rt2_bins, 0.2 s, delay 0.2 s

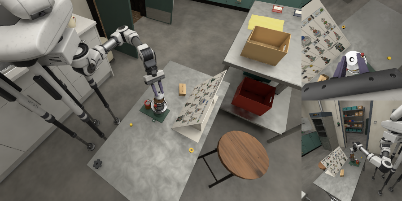R 671 -145 254, 27 -55 -79, -90 -44 0, 28. Base. Camera 646 -636 928, -3 54 -84, 100 -2 -5

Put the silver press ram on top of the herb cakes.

0 128 128 116 128 129 129 208 128 128 128
